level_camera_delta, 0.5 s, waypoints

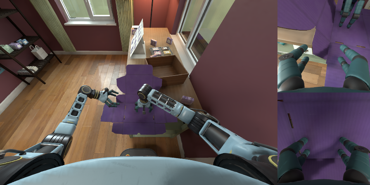R 35 641 306, 0 100 0, -100 0 2, 79, tips 18 -48 131, 19 47 131, -19 47 131, -19 -47 131. L -174 615 373, 75 64 14, 19 -1 -98, 81, tips 19 49 131, 19 -48 131, -19 -49 131, -19 48 131. Base. Head 0 54. Camera 1477, 0 81 58, 100 0 0

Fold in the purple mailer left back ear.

R501509500500500500498t501502501i500500500m500501501r500500500 L534500412500501499500t500500500i500500500m500500500r500501500 B500500500
